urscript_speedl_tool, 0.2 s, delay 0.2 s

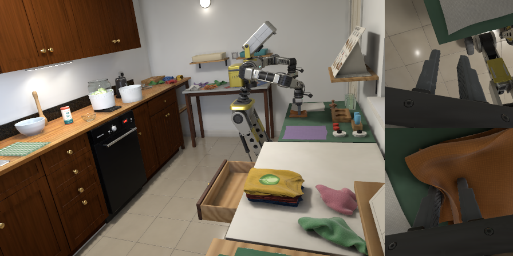R 728 688 2134, -1 100 -5, -36 -5 -93, 23. L 783 549 2453, -1 100 0, -78 0 -63, 24. Base. Camera 1501, -4 31 95, 99 14 0

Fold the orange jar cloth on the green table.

speedl(in_tool([0.000, 0.013, 0.000, 0.02, 0.00, 0.01]), a=5) # right
rq_move(221) # right
speedl(in_tool([0.000, 0.000, 0.000, 0.00, 0.00, 0.00]), a=5) # left
rq_move(199) # left
set_base([0.000, 0.000, 0.00])
